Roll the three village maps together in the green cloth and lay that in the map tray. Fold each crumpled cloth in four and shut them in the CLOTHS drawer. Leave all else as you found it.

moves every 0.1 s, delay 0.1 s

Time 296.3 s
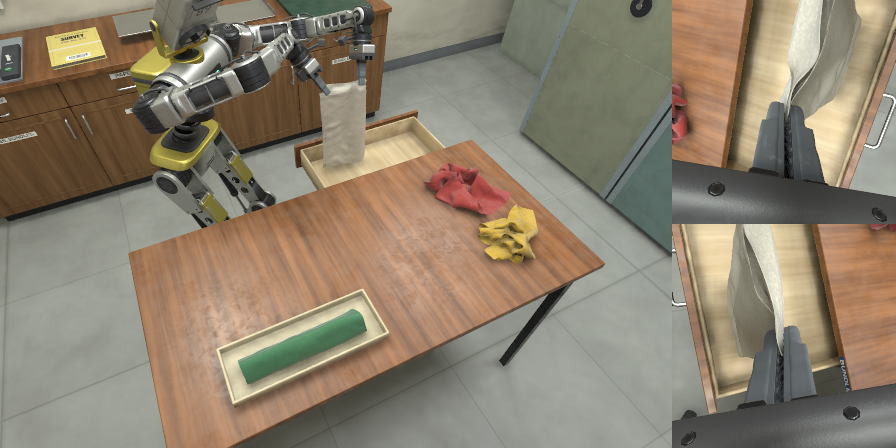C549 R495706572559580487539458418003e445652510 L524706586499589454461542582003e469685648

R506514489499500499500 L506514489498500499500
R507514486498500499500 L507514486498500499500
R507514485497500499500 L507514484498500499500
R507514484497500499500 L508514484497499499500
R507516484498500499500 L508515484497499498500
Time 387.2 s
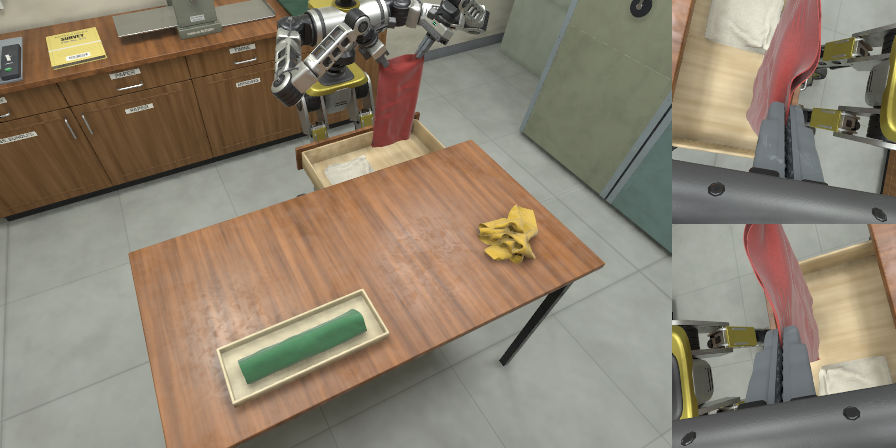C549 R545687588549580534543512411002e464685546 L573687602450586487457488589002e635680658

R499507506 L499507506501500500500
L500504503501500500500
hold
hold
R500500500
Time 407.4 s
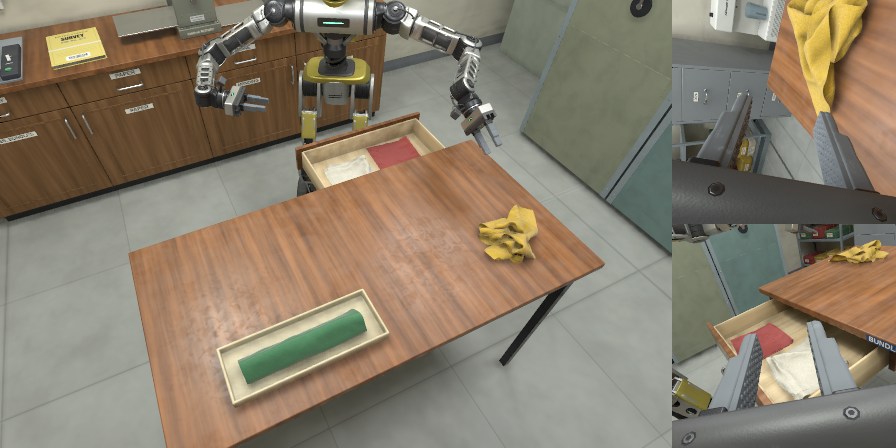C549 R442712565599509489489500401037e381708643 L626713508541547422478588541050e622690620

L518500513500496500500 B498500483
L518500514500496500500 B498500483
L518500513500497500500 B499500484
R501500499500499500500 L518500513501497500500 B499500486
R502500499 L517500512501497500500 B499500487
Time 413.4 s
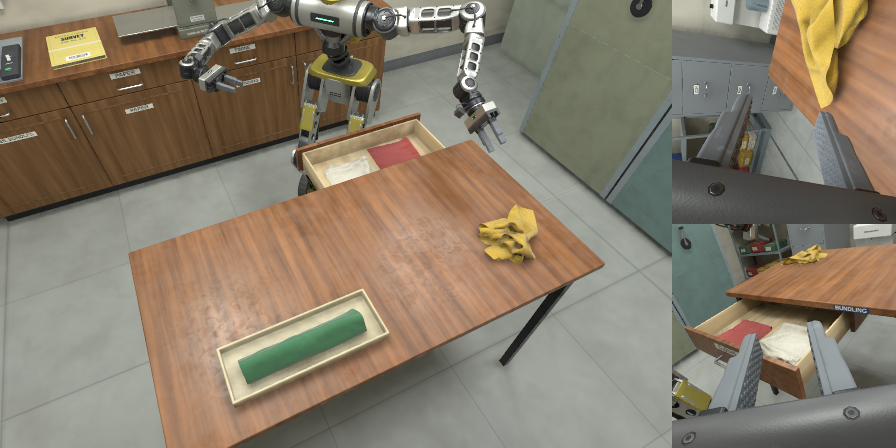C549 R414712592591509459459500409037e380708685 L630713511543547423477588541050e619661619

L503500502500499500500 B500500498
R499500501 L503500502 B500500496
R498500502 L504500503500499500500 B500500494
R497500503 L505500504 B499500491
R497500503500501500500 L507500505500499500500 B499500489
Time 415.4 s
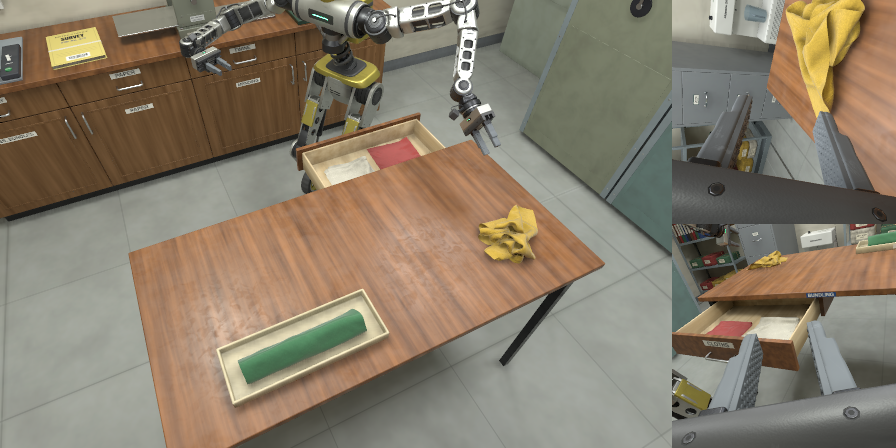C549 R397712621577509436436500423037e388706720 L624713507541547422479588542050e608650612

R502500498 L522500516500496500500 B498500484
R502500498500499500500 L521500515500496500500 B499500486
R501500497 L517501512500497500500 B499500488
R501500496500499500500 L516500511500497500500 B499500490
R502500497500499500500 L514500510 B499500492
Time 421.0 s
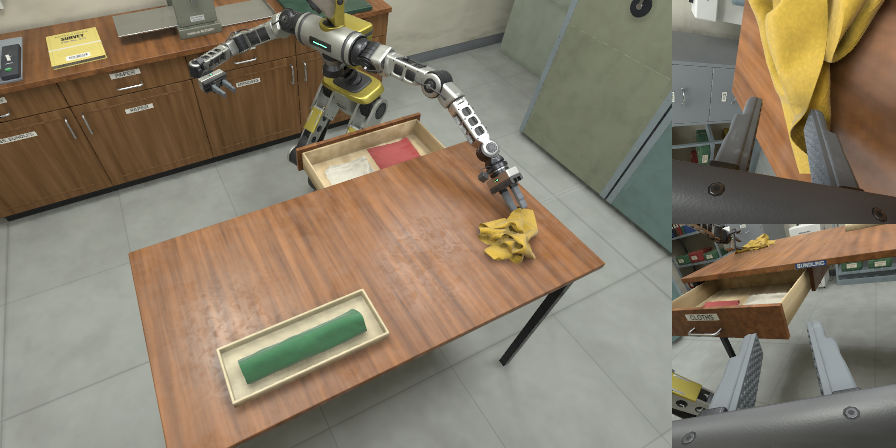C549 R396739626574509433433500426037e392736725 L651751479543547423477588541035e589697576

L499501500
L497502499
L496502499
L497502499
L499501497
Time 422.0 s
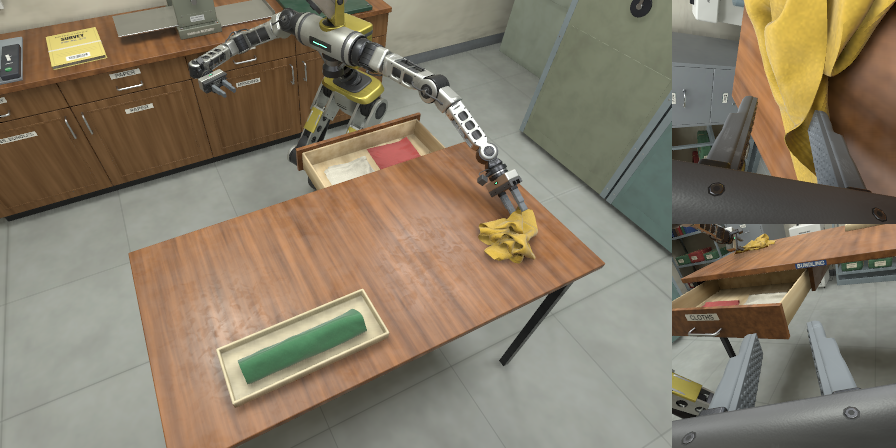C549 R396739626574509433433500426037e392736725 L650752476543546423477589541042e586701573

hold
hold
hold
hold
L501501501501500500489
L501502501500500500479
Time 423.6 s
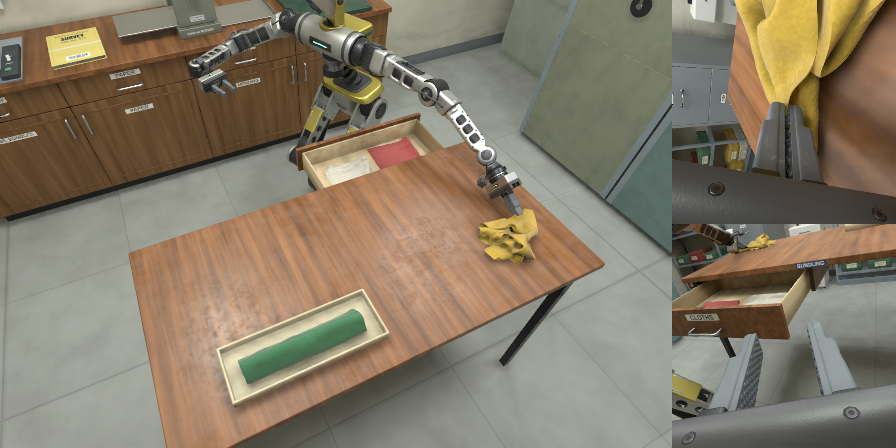C549 R396739626574509433433500426037e392736725 L651754476543547423477588541002e587704574

hold
L500499500
R500496500e500496500 L500496500e500495500
R500489500e500489500 L500489500e500489500
R500482500e500482500 L500482500e500481500
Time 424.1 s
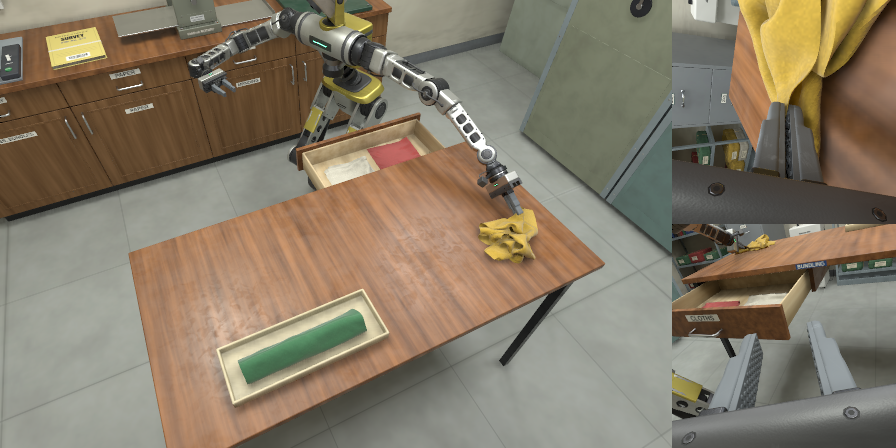C549 R396738626574509433433500426037e392735725 L651753476543547423477588541002e587704574

R500477500e500478500 L499476500e500475500
R500474500e499477500 L499474500e501473501
R500477500e500479500 L500477501e501477501
R500479500e500479500 L501479501e500479500
R500479500e500479500 L500479500e500479500
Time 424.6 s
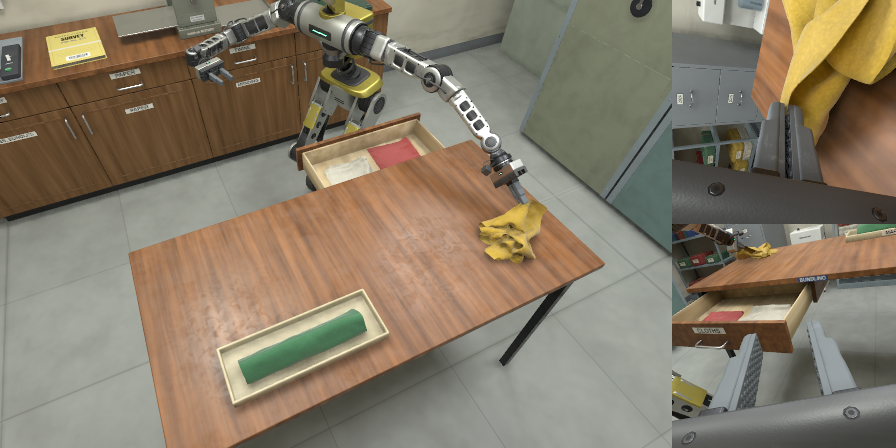C549 R396725626574509433433500426037e392724725 L651740476543547423477588541002e587691574

R500480500e500479500 L500479500e500480500
R500480500e500479500 L500480500e500480500
R500480500e500480500 L500480500e500480500
R500482500e500481500 L500483500e500482500
R500489500e501484500 L500489500e500488500
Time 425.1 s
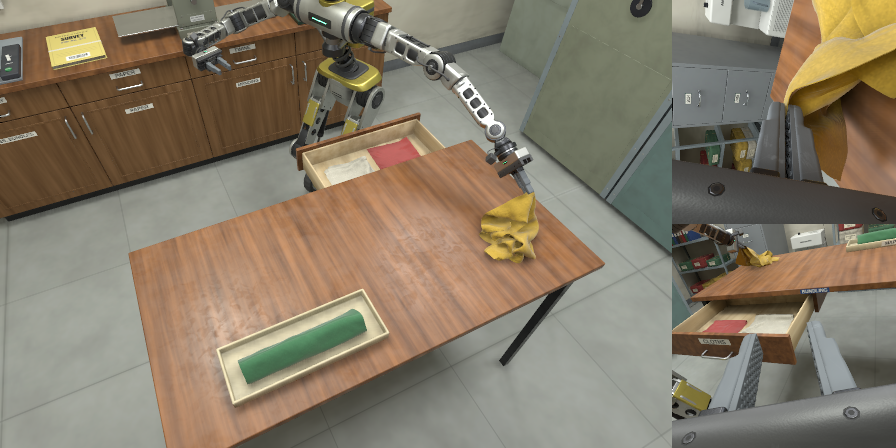C549 R396713626574509433433500426037e392712725 L651729476543547423477588541002e587680574

R500496500
hold
hold
hold
hold
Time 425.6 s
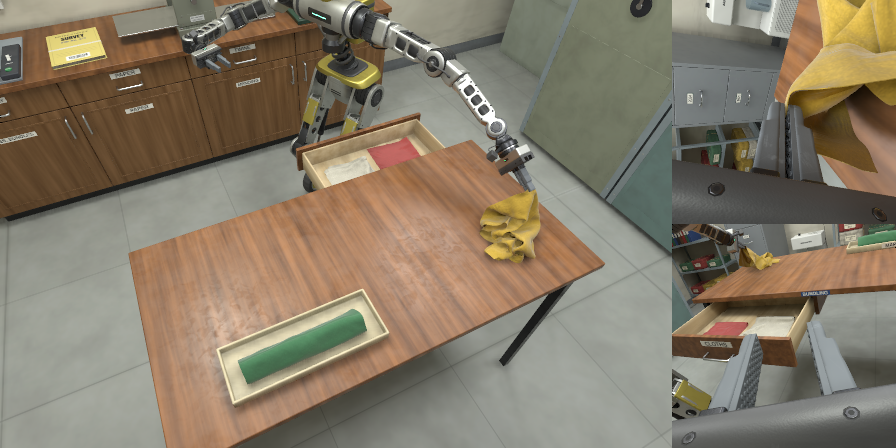C549 R396712626574509433433500426037e392708725 L651727476543547423477588541002e587677574

L500499500
hold
hold
hold
hold
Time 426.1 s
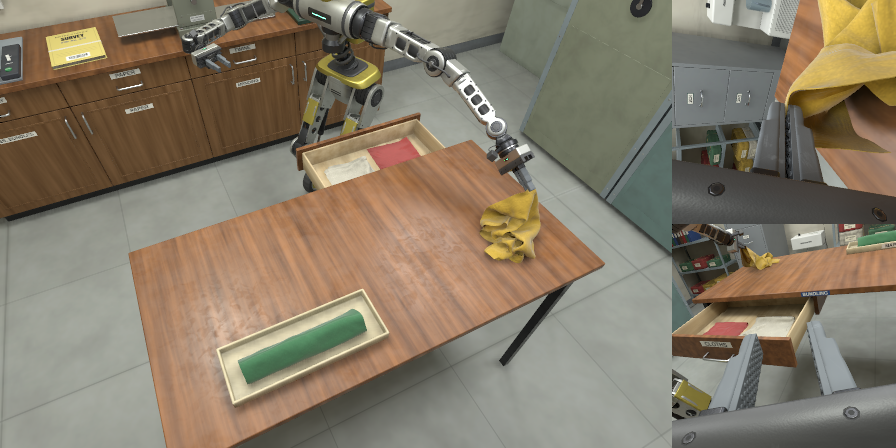C549 R396711626574509433433500426037e392708725 L651727476543547423477588541002e587677574

hold
hold
hold
hold
hold
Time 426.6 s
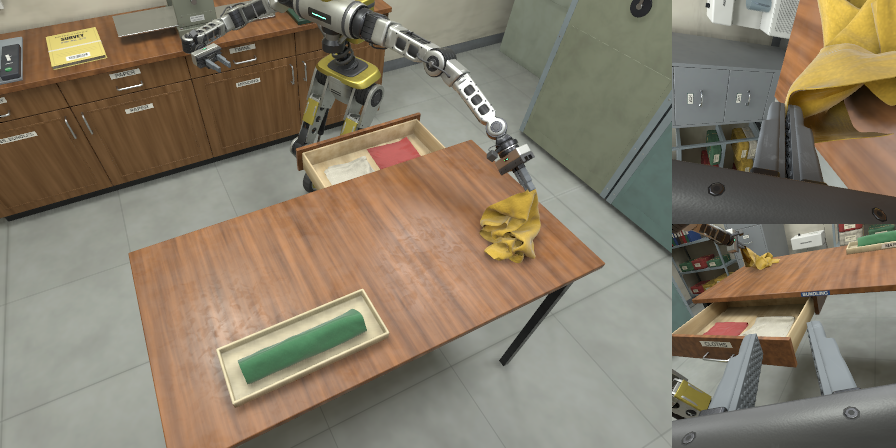C549 R396711626574509433433500426037e392708725 L651727476543547423477588541002e587677574

hold
hold
hold
hold
hold
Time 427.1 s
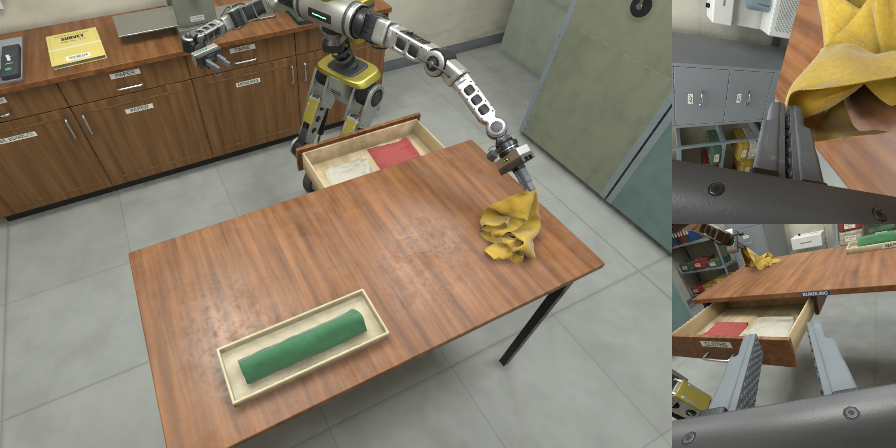C549 R396711626574509433433500426037e392708725 L651727476543547423477588541002e587677574

hold
hold
hold
hold
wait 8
L498496499
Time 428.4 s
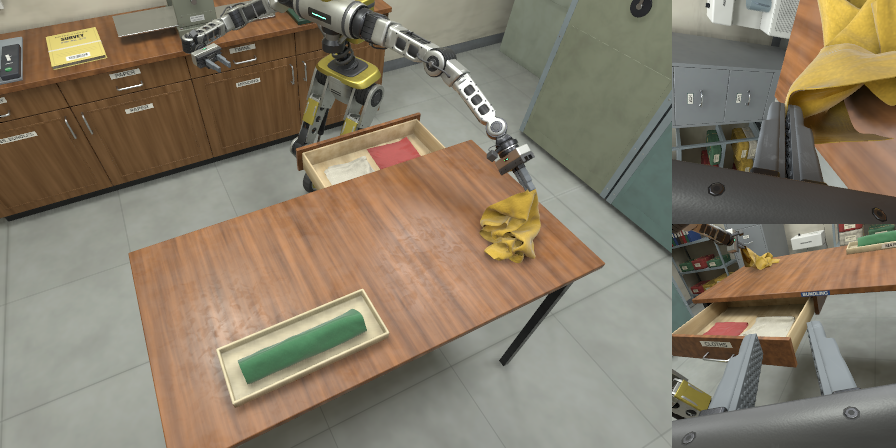C549 R396711626574509433433500426037e392708725 L651727476543547423477588541002e587677574

L497492499499501500500
L497492500
L498495501499500500500
L497494499498501499500
L497493499
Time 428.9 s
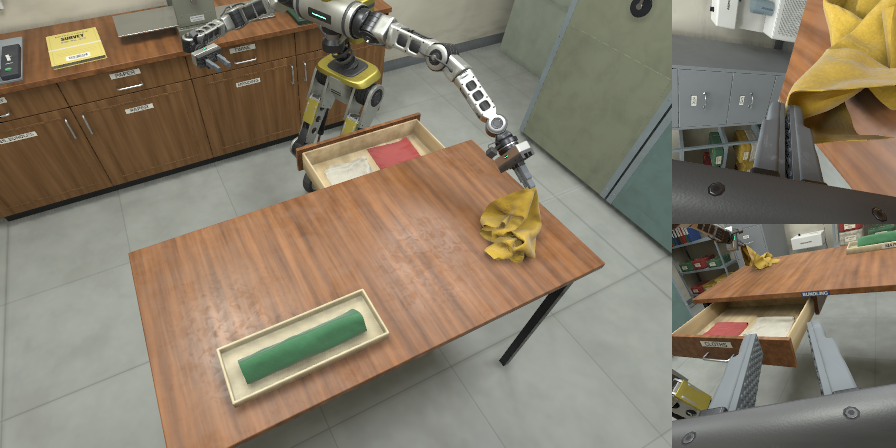C549 R396711626574509433433500426037e392708725 L649723476543545422478589540002e588673575

L498494501499500500500
L497492501498500500500
L496490500498501500500
L496489500498501499500
L496489500498501499500
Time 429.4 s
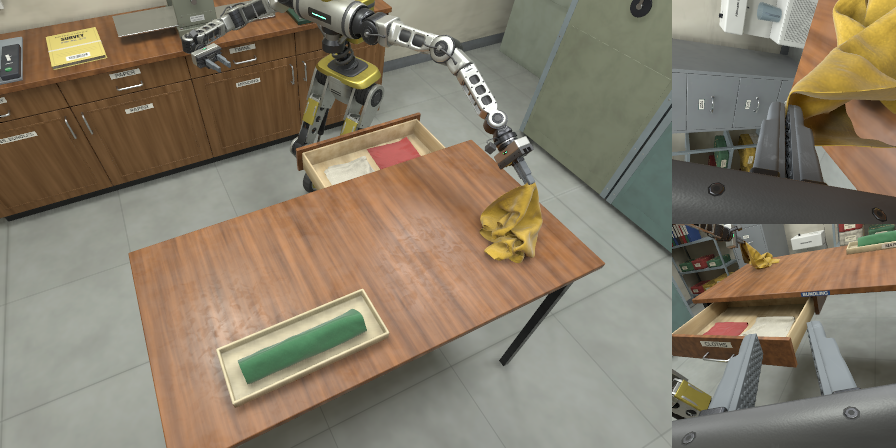C549 R396711626574509433433500426037e392708725 L648719476542543420479590537002e591669578

L496489500498501500500
L496489500498501500500
L495486500497502499500
L491477500495502498500
L489470500494503498500e513492519
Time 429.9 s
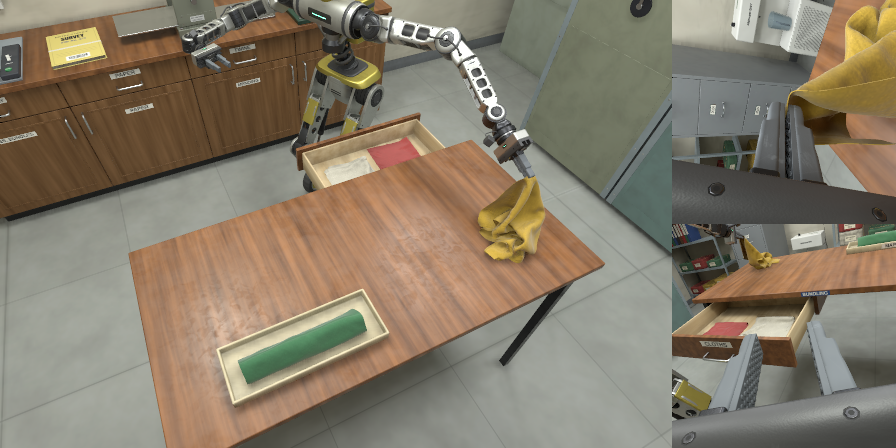C549 R396711626574509433433500426037e392708725 L645712477540538417482593533002e595666583

L490472501495503499500e512495517
L493479500496502499500
L496489500
hold
hold
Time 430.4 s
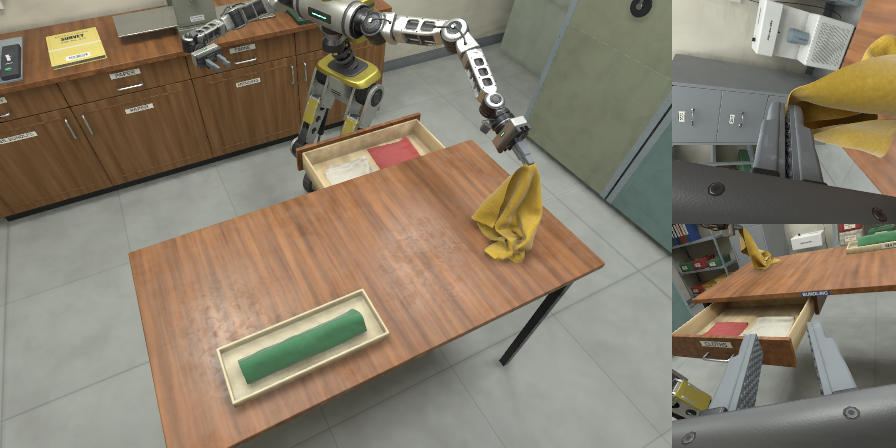C549 R396711626574509433433500426037e392708725 L641701477538531413485595527002e600663591

hold
hold
hold
hold
hold
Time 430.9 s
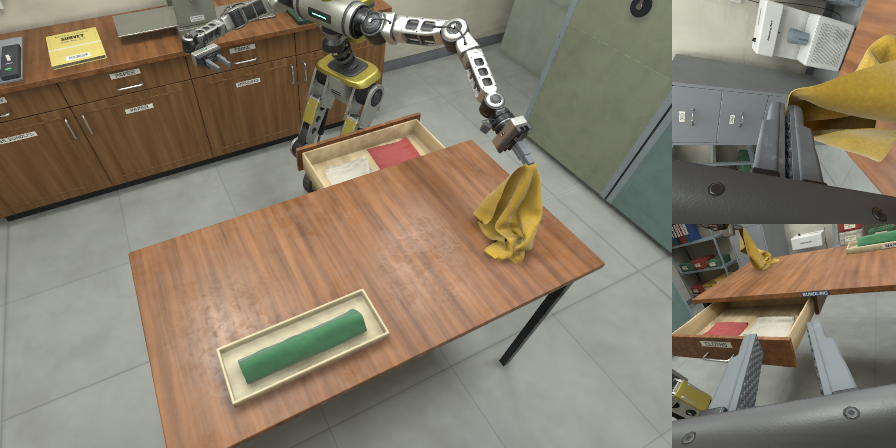C549 R396711626574509433433500426037e392708725 L641701477538531413485595527002e600663591

hold
hold
hold
hold
hold
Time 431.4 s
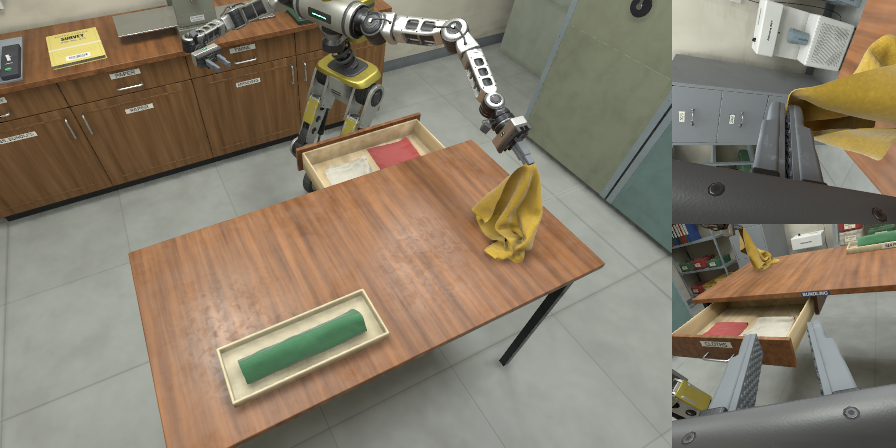C549 R396711626574509433433500426037e392708725 L641701477538531413485595527002e600663591

hold
hold
hold
hold
hold
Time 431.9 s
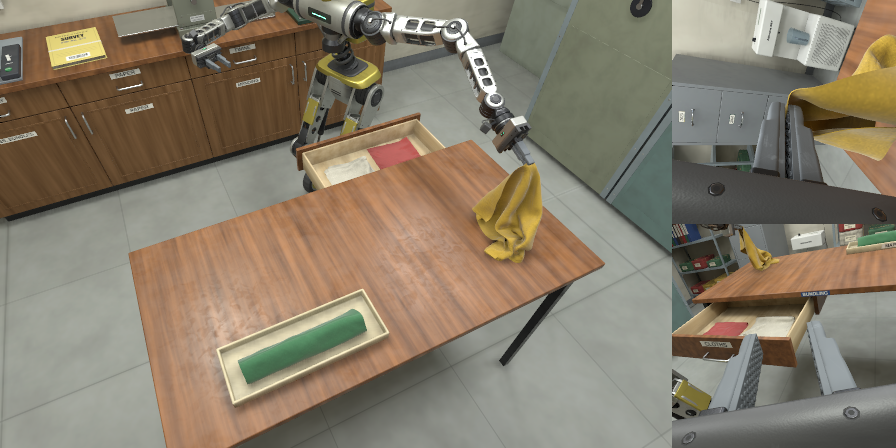C549 R396711626574509433433500426037e392708725 L641701477538531413485595527002e600663591

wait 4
L500499500
L500497500499499501500
L501494500
L500492500500498501500
L500489500499497502500e500496501
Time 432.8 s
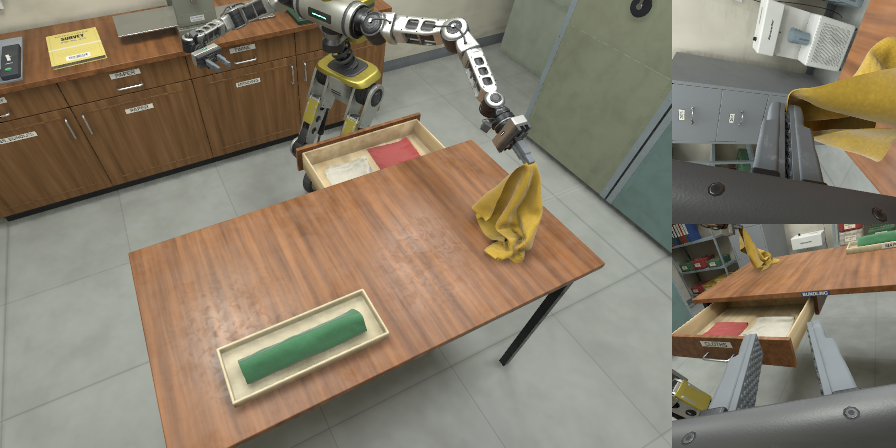C549 R396711626574509433433500426037e392708725 L641700477539531413484595527002e600662591

L499485500499496503500e501497503
L499480502498494504500e503498505
L497476504498493505500e505500508
L496474506497494506500e507502511
L492473508496495507500e508503514
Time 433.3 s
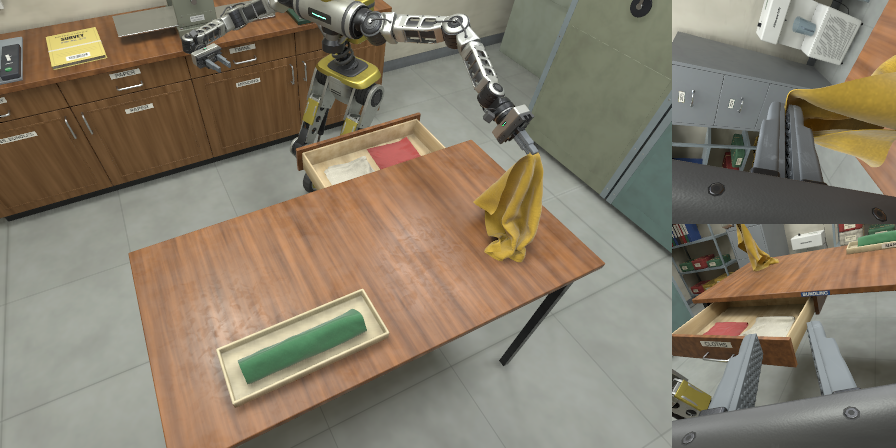C549 R396712626574509433433500426037e392708725 L641691478545532417475594522002e601660593

L483468513495498510500e511503520
L469463518495504512500e513500529
L460461522496512512500e513500533
L458465522497518510500e512506532
L461470521497519508500e509508527
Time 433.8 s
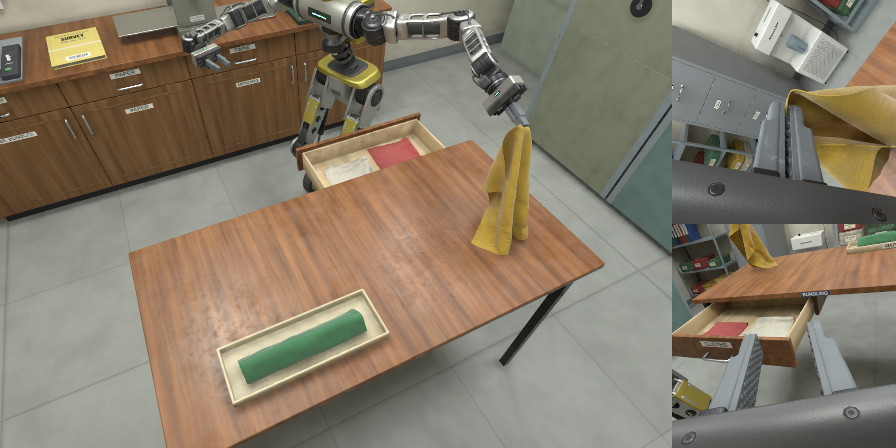C549 R396711626574509433433500426037e392708725 L628672486536533413458589517002e607661606

L464474520498519507500e507512520
L466474520499519506500e505513512
L466473522500520506500e504516510
L466473526500521506500e503515507
L466472530500522506500e502511505
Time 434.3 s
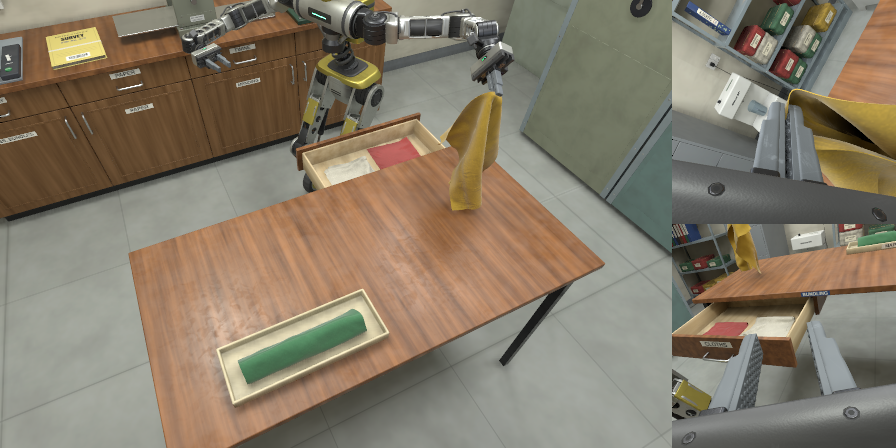C549 R396711626574509433433500426037e392708725 L608657498498533406455584530002e611667616

L467472533501522506500e500510501
L469474534502522506500e500505499
L473476533502520505500e500502499
L478479531501517504500
L483485527502514503500
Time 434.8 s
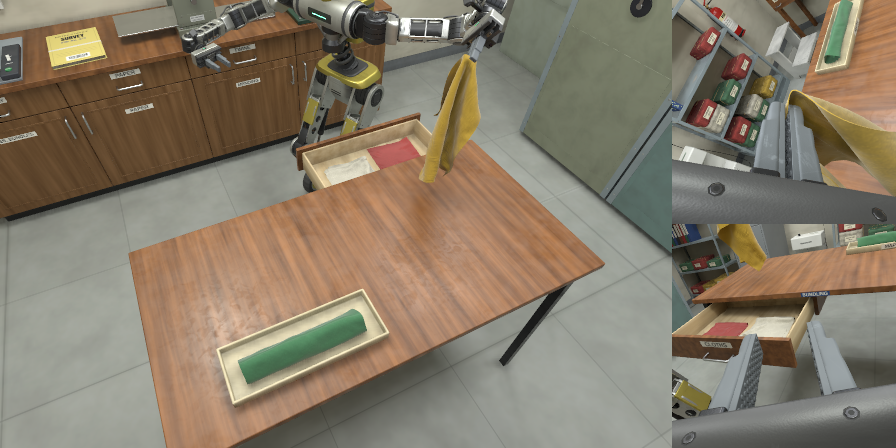C549 R396711626574509433433500426037e392708725 L591642517459532415463579548001e612671618

L487488521502511503500
L491492514501507502500
L496496507500504501500
hold
L500500499501500500500
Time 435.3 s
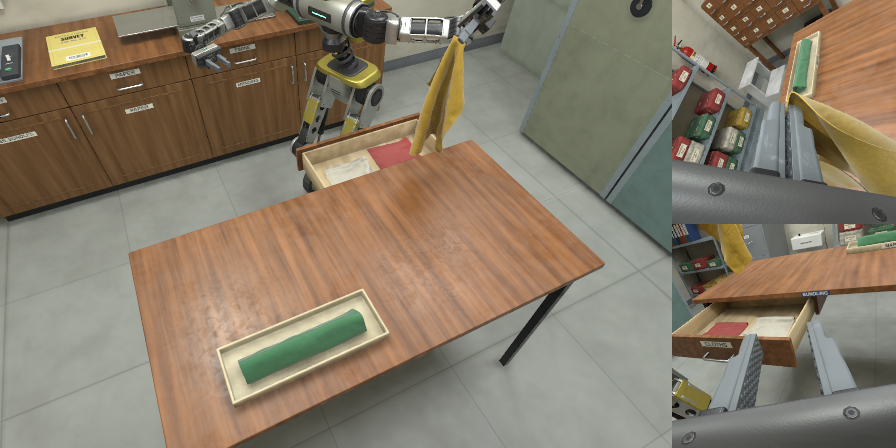C549 R396711626574509433433500426037e392708725 L585637527443532424469577556001e612672618

hold
hold
hold
hold
hold
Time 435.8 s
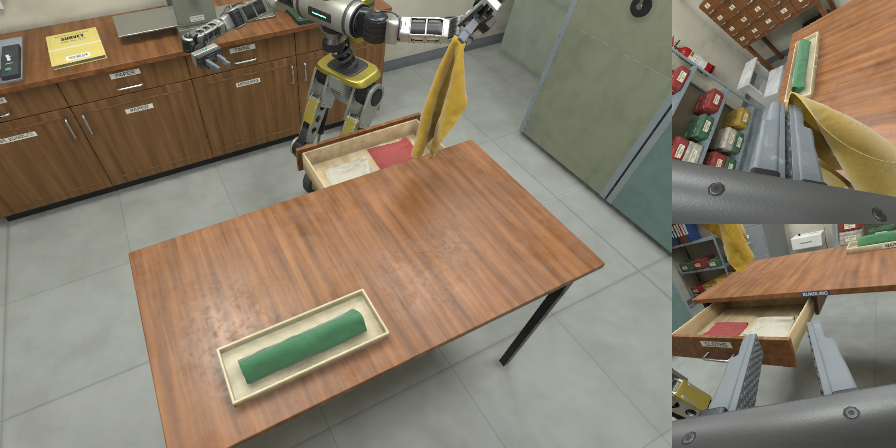C549 R396711626574509433433500426037e392708725 L585637527443532424469577556001e611671618

hold
L499500500
B500500501
B500500502
R501500499 L499500499 B500500503
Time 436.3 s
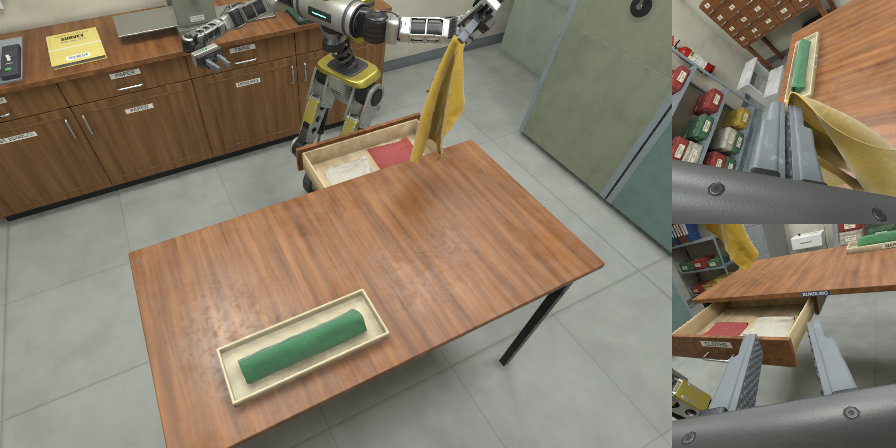C549 R396711626574509433433500426037e392708725 L585637527443532424469577556001e612671618

R501500498 L498500499500501500500 B500500503
R501500498500499500500 L497500499 B500500504
L496500498500501500500 B501500505
R500500499 L496500498 B501500506
R500501498 L495500497500501500500 B500500506
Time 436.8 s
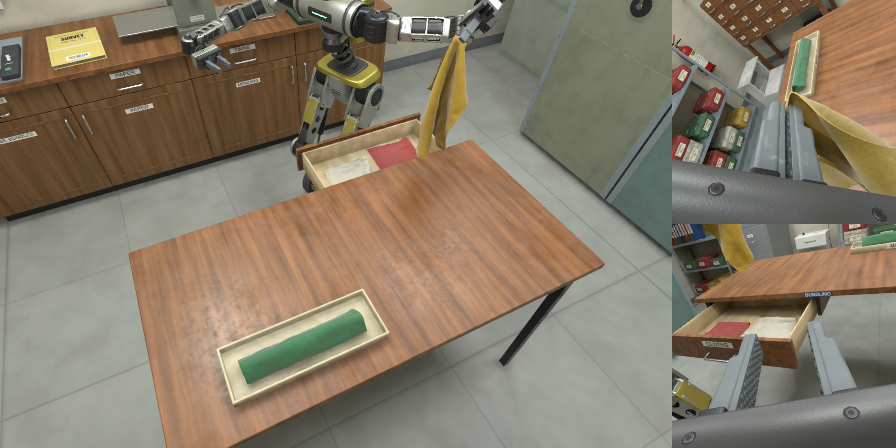C549 R397711623575509435435500424037e391708722 L586637527444532424468577556001e612671618

L494500497 B500500507
R501500499 L494500497500502500500 B501500508
R501500498500499500500 L493500497 B501500509
R501500498 L492500496500502500500 B501500510
R501500499 L492500496 B501500511
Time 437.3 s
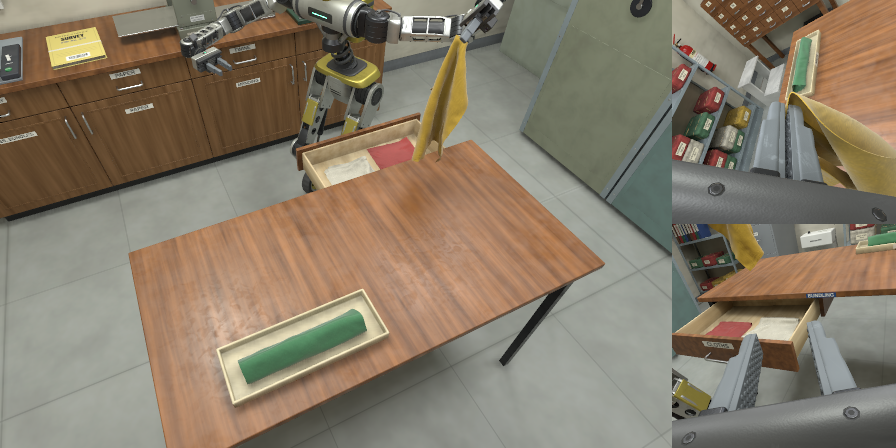C549 R398712619578509438437500422037e389708717 L587637528444532424468577556001e613671619

L491500495500502500500 B500500511
R501500499 L489500495500502500500 B500500512
R501499499 L489500495500502500500 B501500512
L488500494500503500500 B501500513
R500500498 L487500493500503500500 B501500514
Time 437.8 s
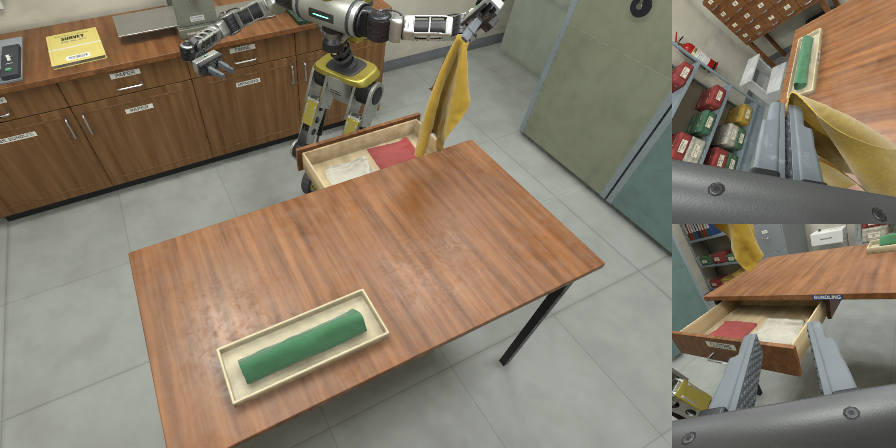C549 R401711614580509441441500419037e387709711 L588637529445532423468577555001e615670621

R501500498500499500500 L487499494500502500500 B501500515
L487500493500503500500 B501500515
L485500492500503500500 B501500516
R501500499 L485500492500503501500 B501500517
R501500499 L484500492500503501500 B501500517
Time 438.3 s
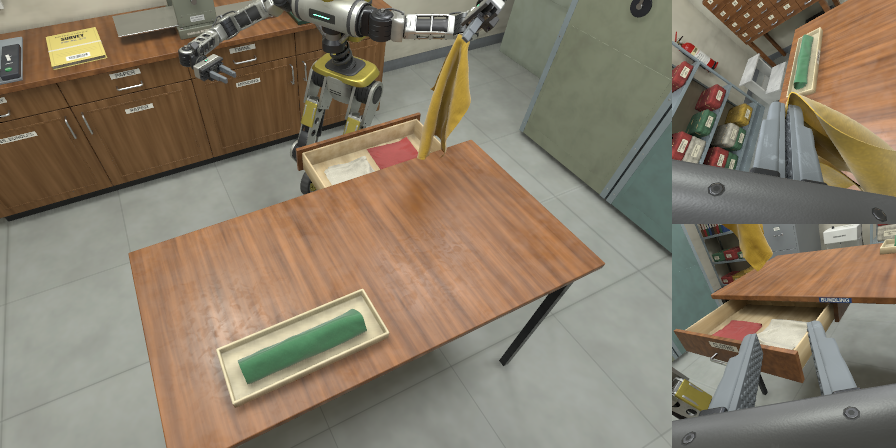C549 R405711607584509447447500415037e385709703 L588637529445532423468577555001e617669622

R501500499 L484500492500503500500 B502500518
L483500491500504500500 B502500518
R501500499500499500500 L482500491500504500500 B501500519
R501500499 L482500491500504500500 B501500520
R501500499 L482499491500504500500 B501500520
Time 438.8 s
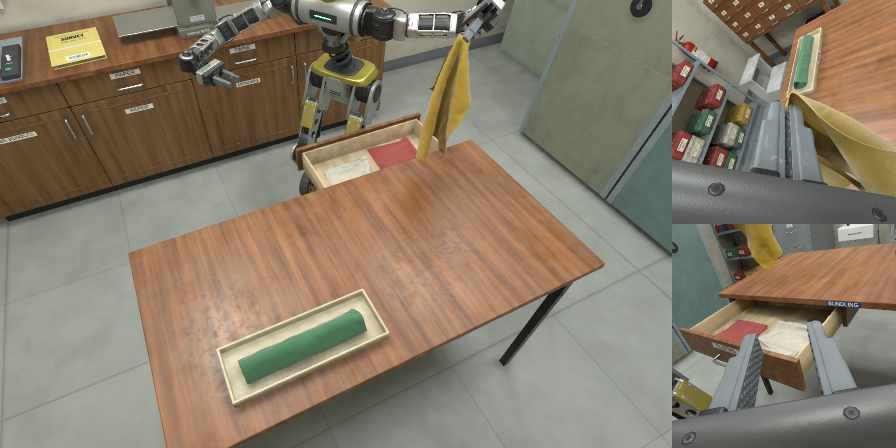C549 R410711599588509453453500412037e383709693 L589637529445532423467576555001e619669624

L481500489500504500500 B501500520
L480501489500504500500 B502500521
L480500490500504500500 B502500521
R501500499 L479500489500504500500 B502500522
R501500499 L479500489500504500500 B501500522
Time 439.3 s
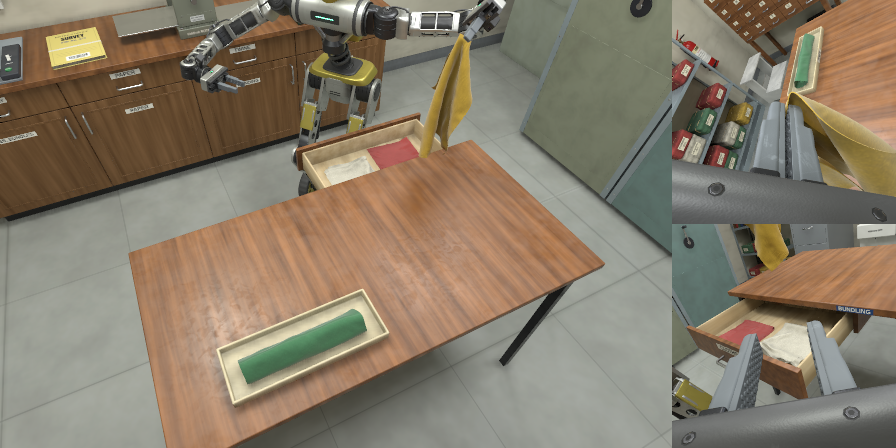C549 R416712590592509461461500408037e382709682 L589637529445532423467577555001e621668624

L479499490500504500500 B501500523
L478500489500505500500 B501500523
R500500499 L478500488500505500500e494506479 B502500523
L477500488500504500500e494506477 B502500523
R501500500500499500500 L477500488500504500500 B502500524
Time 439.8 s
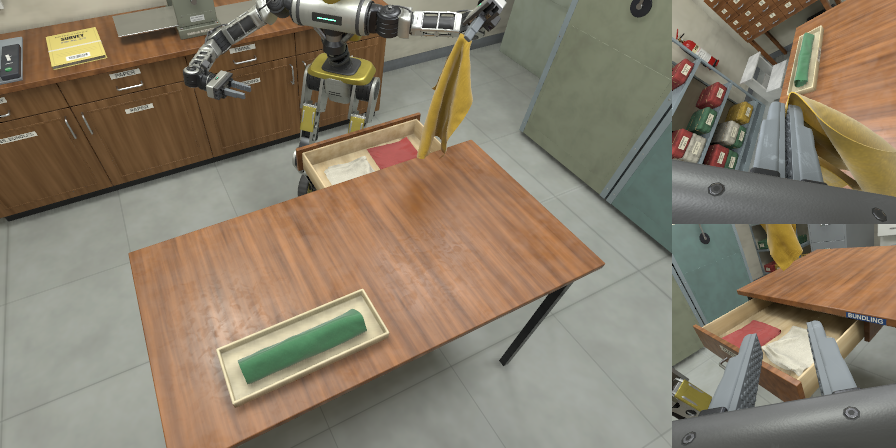C549 R424712582595509469469500405037e381710671 L590637530445532423467577555001e623669624

L477500488500505500500 B502500524
L477500488500505500500 B501500524
R500500499 L476500487500505500500 B501500524
L477499488500505500500 B502500525
L476500488500505500500 B502500525
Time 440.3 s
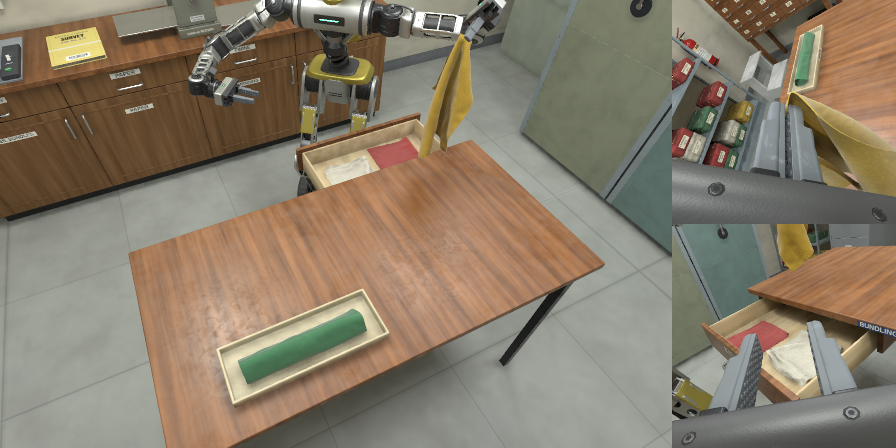C549 R433711574597509479479500402037e382710658 L590637530446532422467577555001e624672621

L475501487500505500500 B502500525
L475500487500505501500 B502500524
R500500500 L475500487500505501500e490505477 B502500524
L476500487500505500500 B501500525
R501500500 L477500487500505500500 B501500525
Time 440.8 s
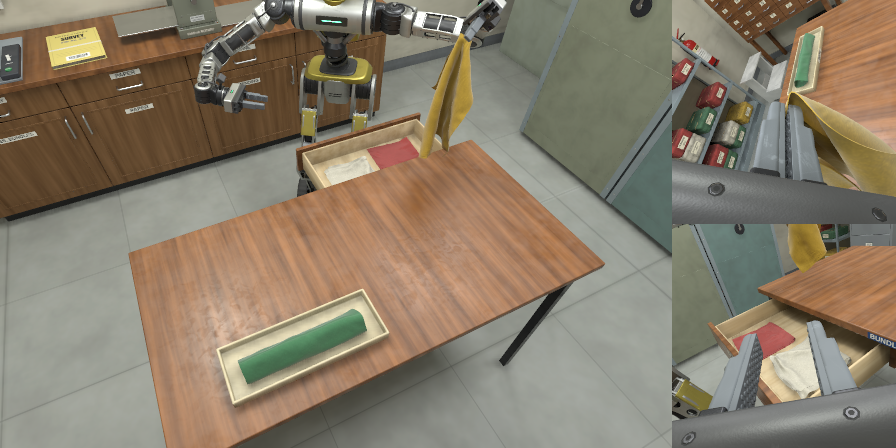C549 R443712567599509488488500401037e384710645 L590637530445532423467576555001e623674619

L476499488499505500500 B502500525
L475500487500505500500 B502500525
L475500486500505500500 B502500525
L475500487500505500500 B502500525
L475500488500505500500 B502500524
